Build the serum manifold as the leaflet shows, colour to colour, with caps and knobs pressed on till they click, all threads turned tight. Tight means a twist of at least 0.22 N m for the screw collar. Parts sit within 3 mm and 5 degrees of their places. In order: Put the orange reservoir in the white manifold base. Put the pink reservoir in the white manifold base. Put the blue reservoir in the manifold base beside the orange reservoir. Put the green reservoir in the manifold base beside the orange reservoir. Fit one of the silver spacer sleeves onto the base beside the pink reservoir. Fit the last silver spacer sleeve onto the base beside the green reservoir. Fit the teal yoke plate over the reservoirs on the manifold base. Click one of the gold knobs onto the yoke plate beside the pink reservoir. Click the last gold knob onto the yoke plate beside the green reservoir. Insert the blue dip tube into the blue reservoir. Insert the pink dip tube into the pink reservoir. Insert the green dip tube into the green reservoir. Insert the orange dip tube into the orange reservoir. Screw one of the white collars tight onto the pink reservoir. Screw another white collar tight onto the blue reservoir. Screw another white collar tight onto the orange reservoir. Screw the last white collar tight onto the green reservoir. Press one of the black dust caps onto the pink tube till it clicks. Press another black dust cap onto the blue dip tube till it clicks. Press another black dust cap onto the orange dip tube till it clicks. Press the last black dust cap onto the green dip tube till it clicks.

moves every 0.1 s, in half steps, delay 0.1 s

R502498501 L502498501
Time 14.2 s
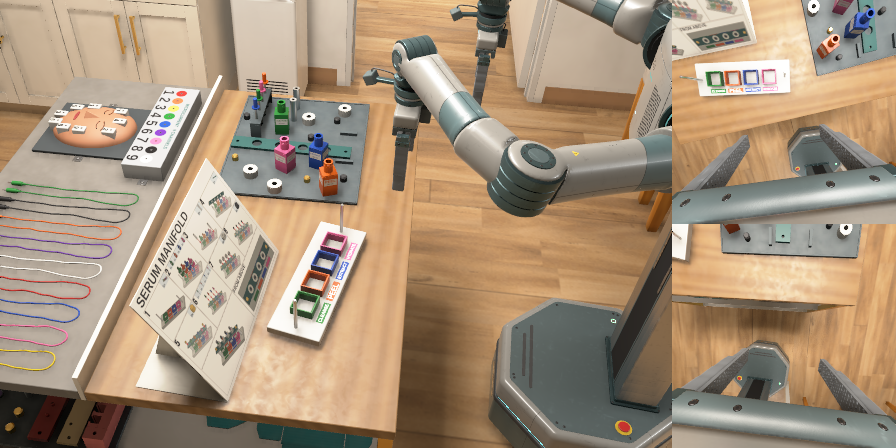C544 R598737627500600500523500597128e635686701 L543730537500600500522500597128e583675463

B502500502
B508501506
B516502512
B524503519
B531503525
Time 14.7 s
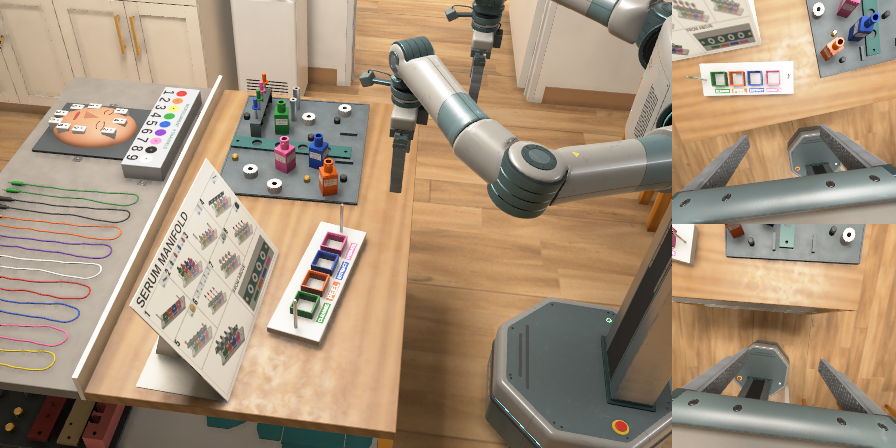C544 R593737625500600500520500598128e629687700 L540730534500600500520500598128e582675462

B538504530
B543505533
B547506537
B550507540
B553507542
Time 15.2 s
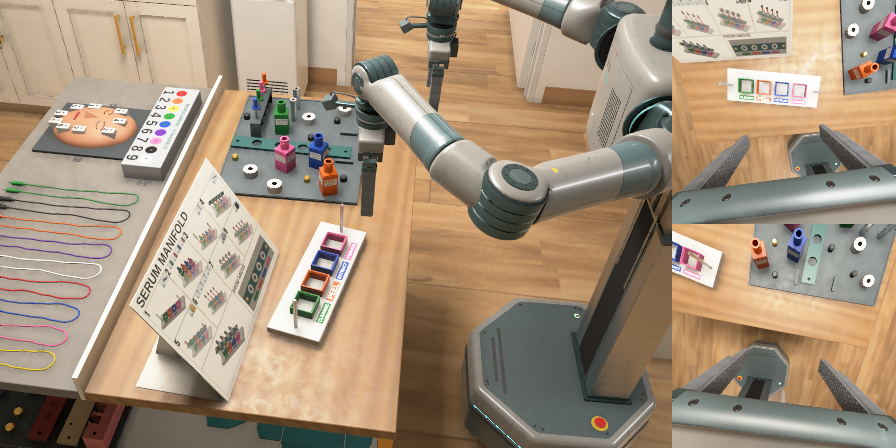C544 R564737612500600500508500600128e594687692 L522730516500600500508500600128e573675450

R503498497 L503498497 B554507543
B553507543
B551507541
B549506539
B545505536
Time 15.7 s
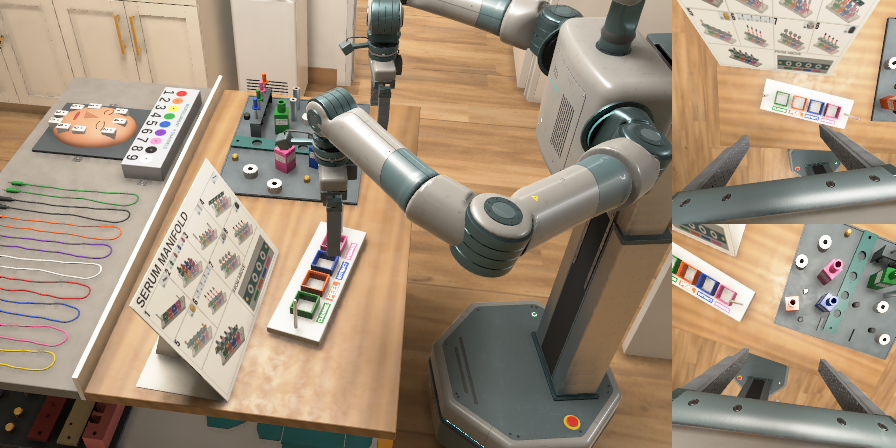C544 R533738592500600500494500600128e547686674 L504730491500600500494500600128e564675431

B540505532
B534504527
B527503522
B519502516
B512501509
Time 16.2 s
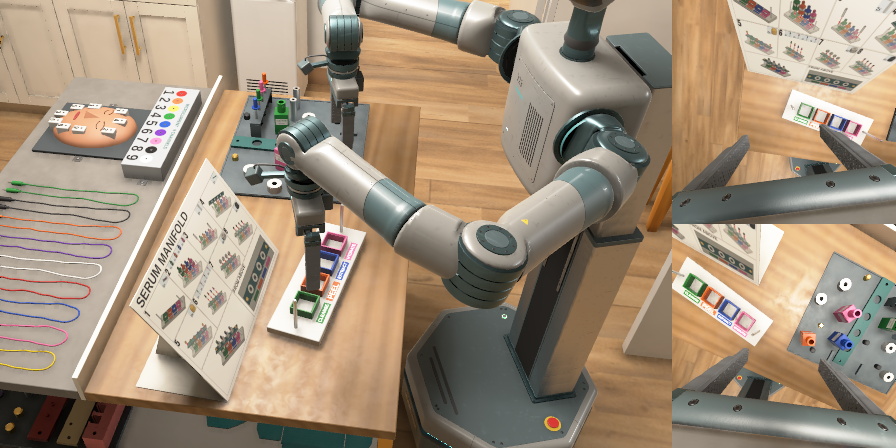C544 R509738573500600500483500598128e515686657 L492731469500600500483500598128e559675417

hold
hold
hold
hold
hold
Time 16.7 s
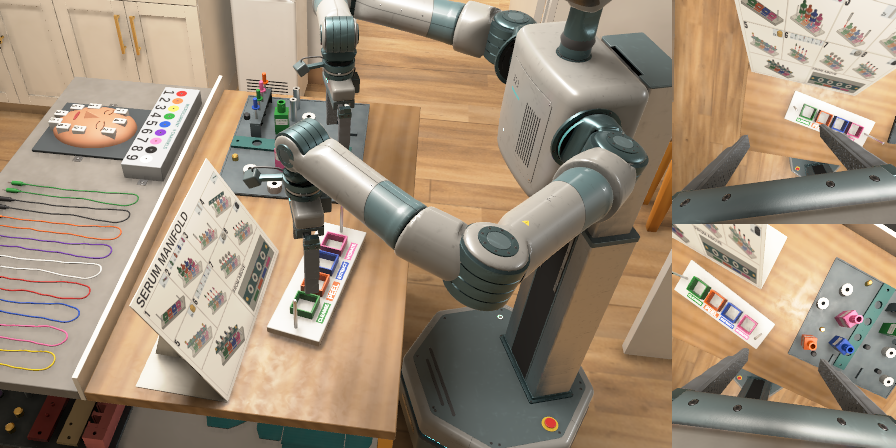C544 R508737572500600500482500598128e511686654 L492730467500600500482500598128e559674415

R497510510 L508498482
R496522524500498500460 L521496463
R495544547500496500460 L539492431
R492564565500492500460 L554490406500500500460
R488580576500492500468 L562490388500500500460
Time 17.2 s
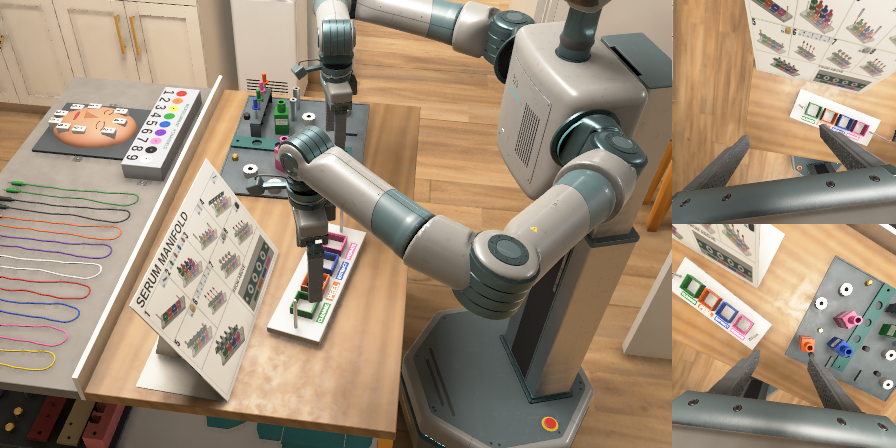C544 R506742575500600500481500598074e512689657 L495730460500600500482500598126e562675412

R485586579500492500500 L564490380500500500460
R487586573499492502500 L565492378e590508443
R487580565 L565492376
R493566548499494502500 L565494376
R496548530 L565494376
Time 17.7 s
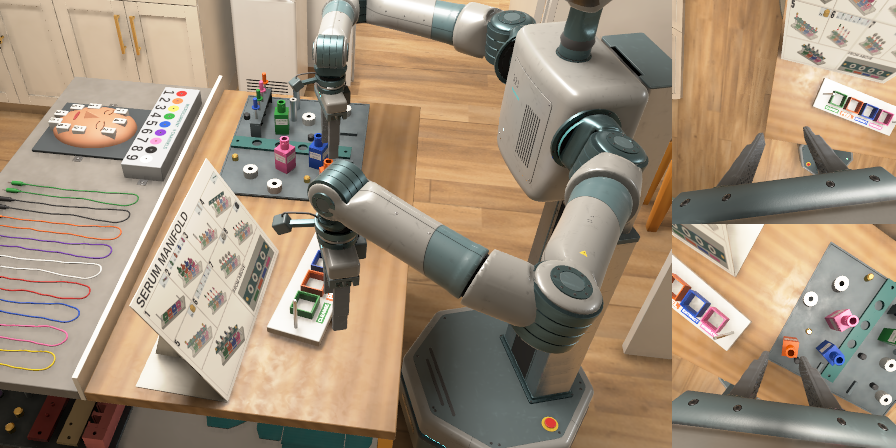C544 R504757589500600500476500597056e520699672 L506728439500600500482500598071e580677399

R499526515 L566496374
R500512506 L565498376
L564502380
L560506391e568510478
L546508416
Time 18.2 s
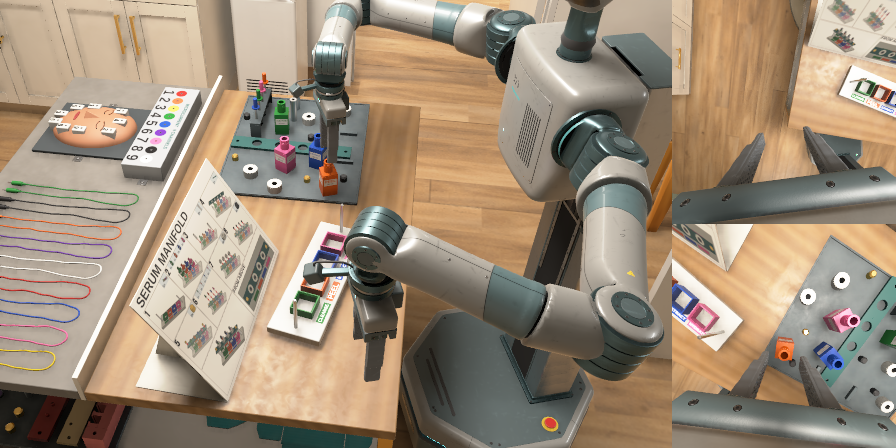C544 R503763592500600500474500597056e523702675 L519728412500600501482499598071e598681391

L533510443
L519508468
L509504486
hold
hold
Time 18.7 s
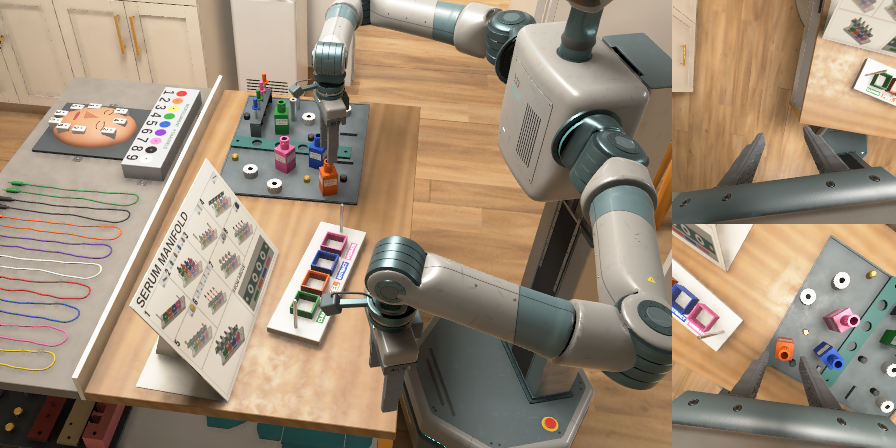C544 R503763592500600500474500597056e523702675 L524730402500600500482500598071e606682389

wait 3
R503496503 L504496506
L504494506
hold
R503498503
hold
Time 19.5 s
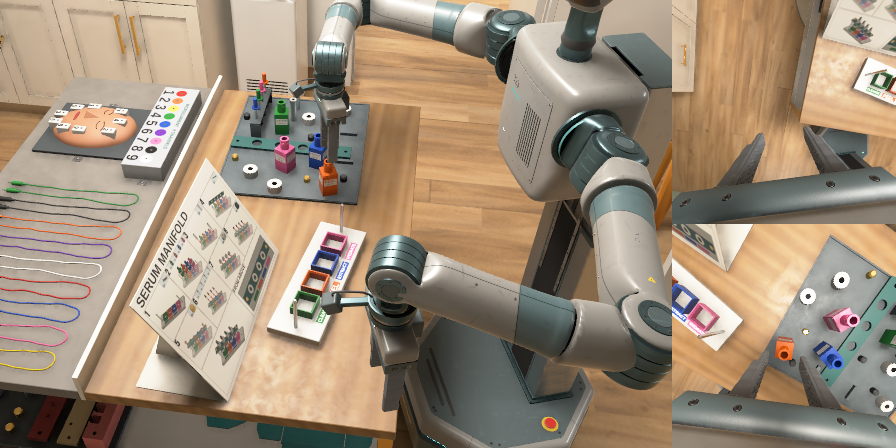C544 R503763592500600500474500597056e523702675 L525730402500600500482500598071e607682389

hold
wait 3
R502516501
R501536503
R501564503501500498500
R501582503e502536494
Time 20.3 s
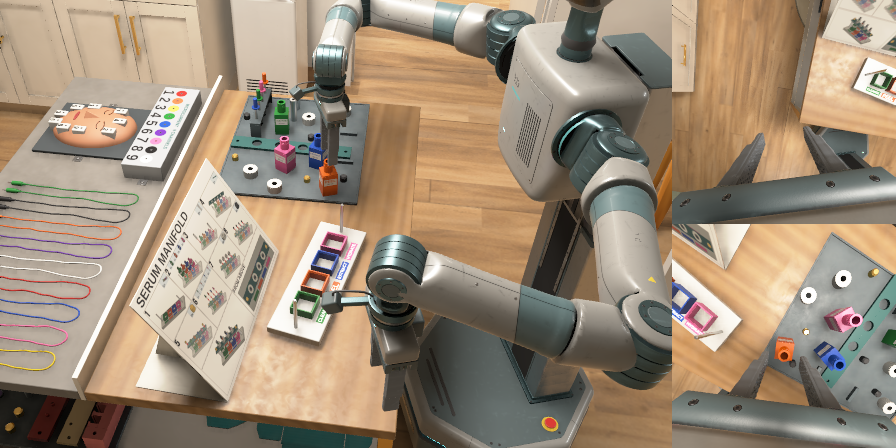C544 R503766592500600500474500597056e524703675 L525730402500600500482500598071e607682389

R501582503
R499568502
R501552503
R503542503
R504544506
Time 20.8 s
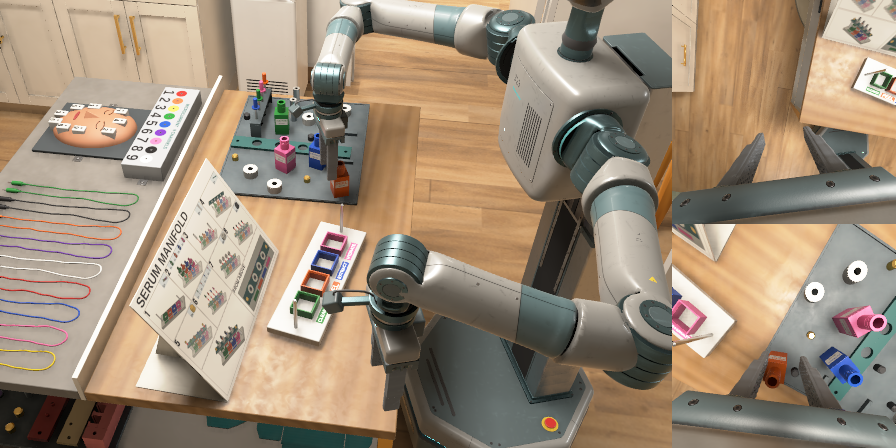C544 R503777592501600498474502597056e524708675 L525729402500600500482500598071e606682389

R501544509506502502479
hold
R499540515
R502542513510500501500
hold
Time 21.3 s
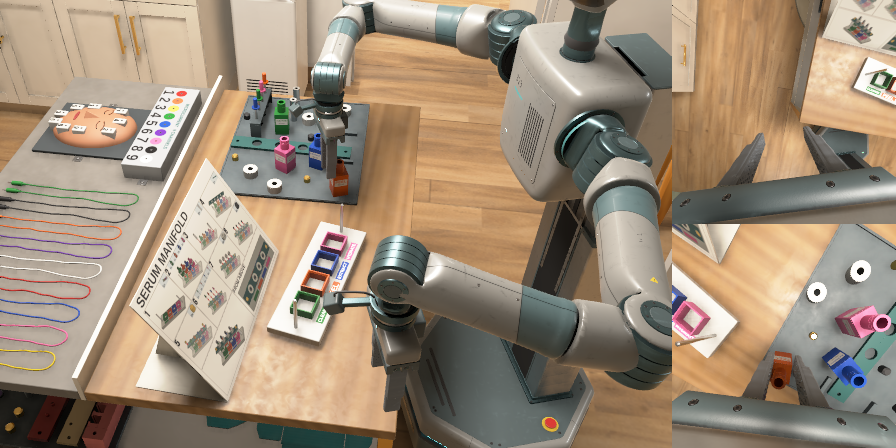C544 R503777591501600496474504597036e525709676 L525730402500600500482500598071e606682389

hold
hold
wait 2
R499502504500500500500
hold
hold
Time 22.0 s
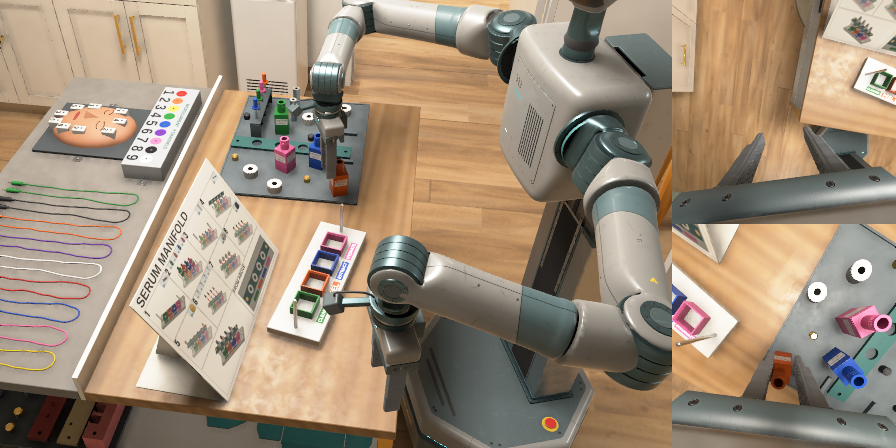C544 R503777591502600495474505596036e525709676 L525730402500600500482500598071e606682389

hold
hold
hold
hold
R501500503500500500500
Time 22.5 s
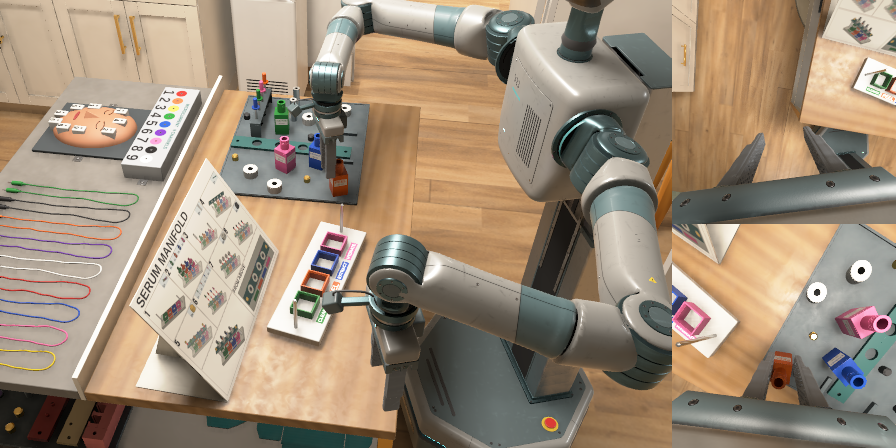C544 R503777591502600495474505597035e525709676 L525730402500600500482500598071e606682389

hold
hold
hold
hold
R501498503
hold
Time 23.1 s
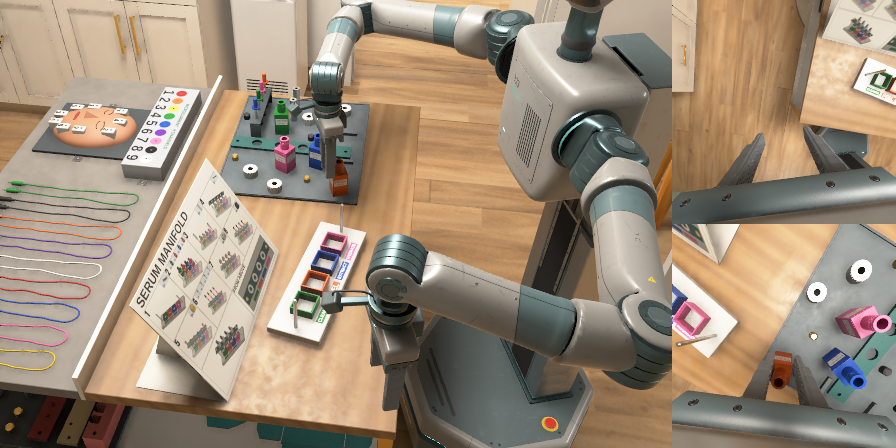C544 R503777591502600495474505597035e525709676 L525730402500600500482500598071e606682389

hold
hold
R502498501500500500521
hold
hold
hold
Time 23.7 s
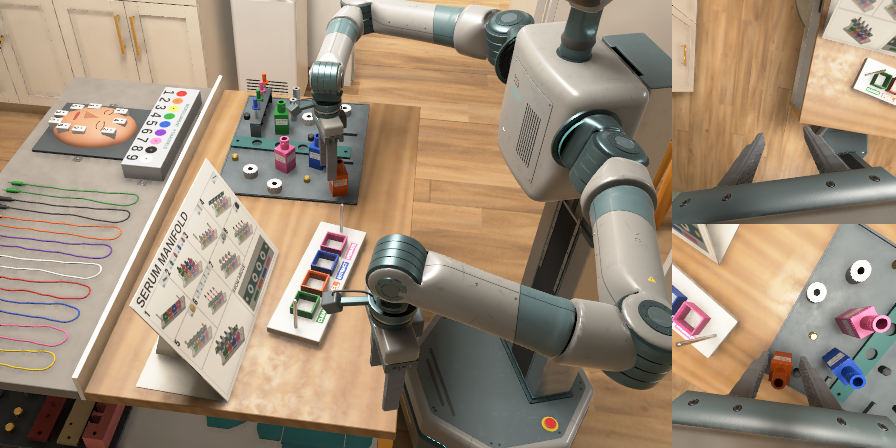C544 R503777591502600495474505597056e525709676 L525730402500600500482500598071e607682389

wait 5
R506504506
R516510509
R536522514505500504500
R550534514509500505500
R547542511
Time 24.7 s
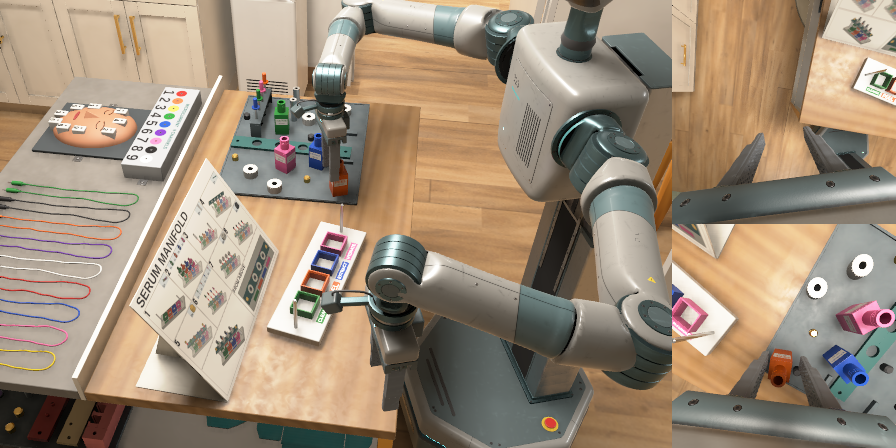C544 R506779592501600497474504597056e526709677 L524730402500600500482500598071e607682389

R530546505
R514542502
R506536502
R501522503
R503512503500502500479
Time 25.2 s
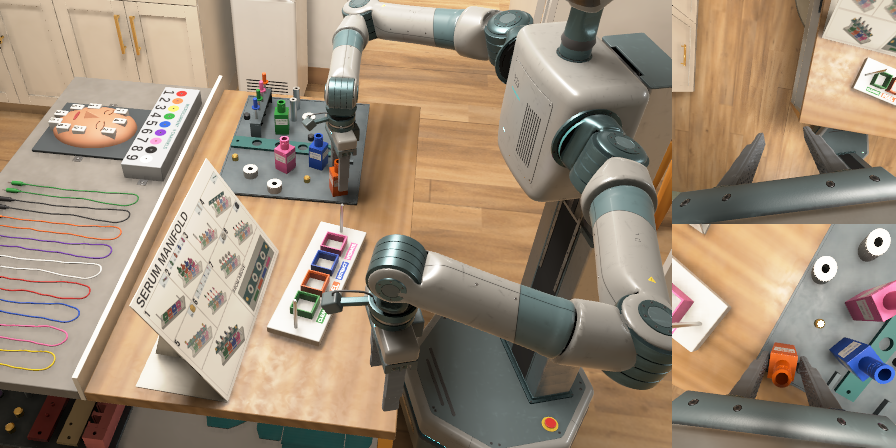C544 R510786593500600499474501597056e527714677 L525730402500600500482500598071e607682389

R501502503
hold
hold
R502476501500500500494
R501450498
R499412485500502500500
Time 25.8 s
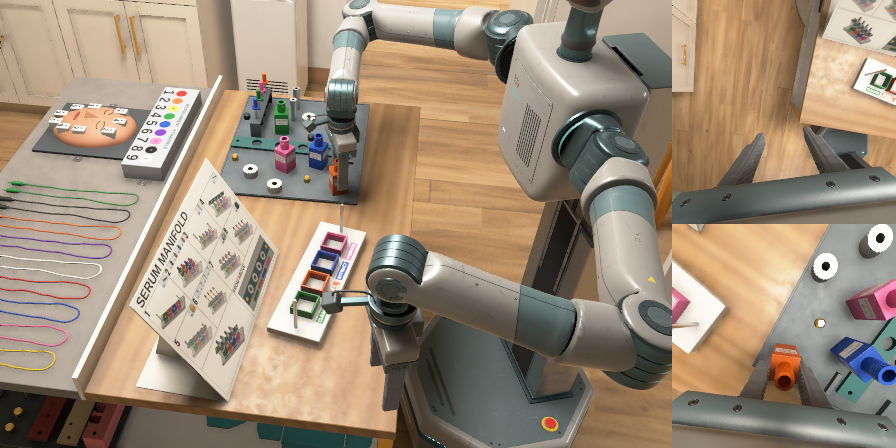C544 R510788593500600500475500597040e527714677 L525730402500600500482500598071e607682389

R497386470500506500500
R493374443500510500500e449440444
R490378421500514500500
R487394399500518500500
R483410383500522500500
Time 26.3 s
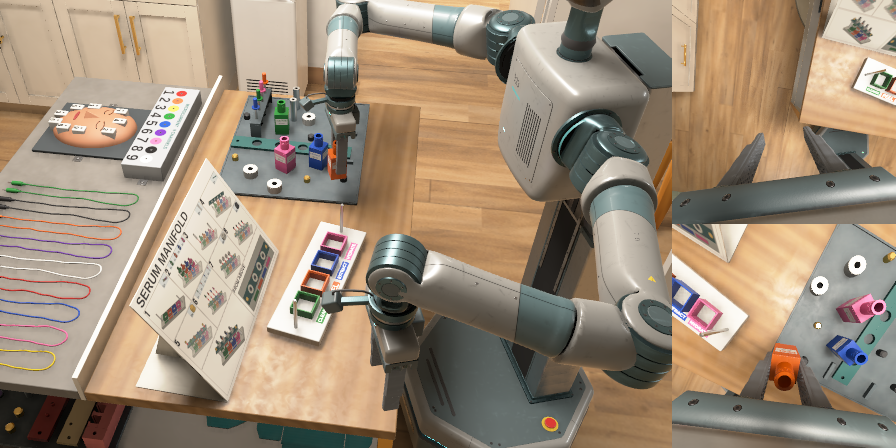C544 R509767586500600499480500598040e520705670 L525730402500600500482500598071e607682389

R482428372500526500500
R481440364500526500500
R480454359500528500500
R482466355500528500500
R480478355499528502500e465478354
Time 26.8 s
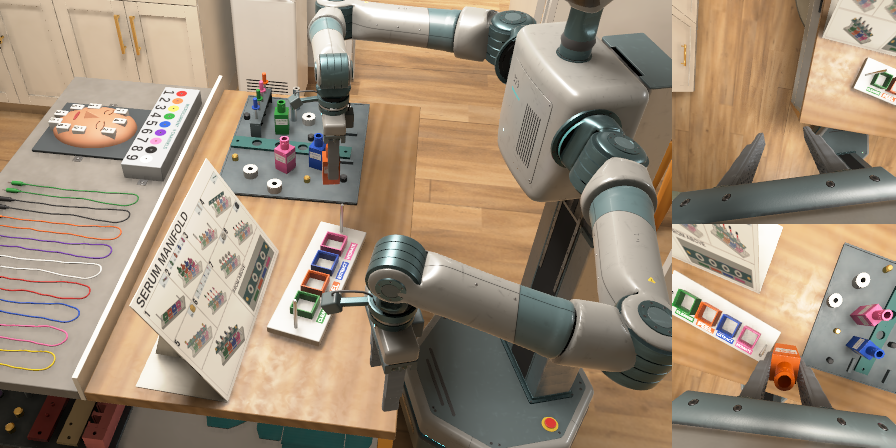C544 R505754563500600500494500600040e507698644 L524730402500600500482500598071e607682389

R480488353499528502500
R480502353497528501500
R480512355497528501500
R479532359497528501500
R481550365499526504500
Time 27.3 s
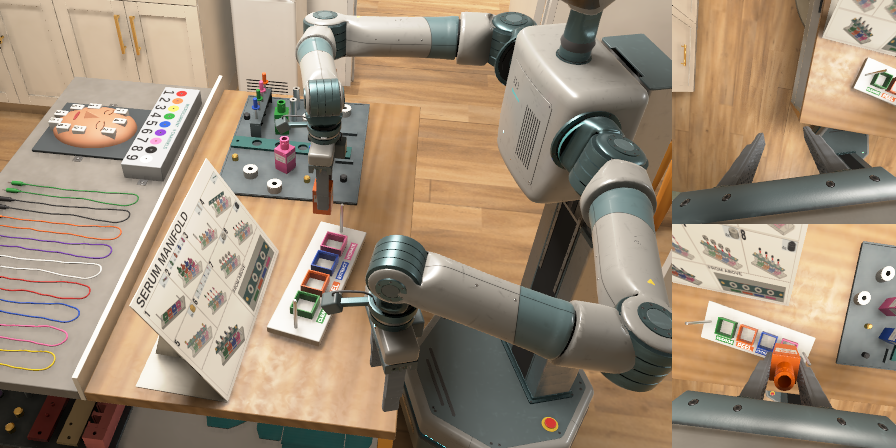C544 R500751531501600501516499599040e501695615 L525730402500600500482500598071e606682389

R484572381499524504500
R485586403499520504500
R491582438
R494568467
R497542489497502501500
